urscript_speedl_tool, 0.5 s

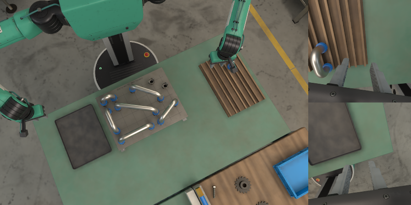R -542 1043 184, -1 100 1, -95 0 -30, 35. L 307 1057 454, -1 100 0, -99 -1 -17, 42. Base. Camera 2081, -1 97 24, 100 1 0

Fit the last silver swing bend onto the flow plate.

speedl(in_tool([0.000, 0.000, 0.000, 0.00, 0.00, 0.00]), a=5) # right
rq_move(173) # right
speedl(in_tool([-0.117, -0.185, 0.044, 0.00, 0.00, -0.51]), a=5) # left
rq_move(157) # left
set_base([0.000, 0.000, 0.000])
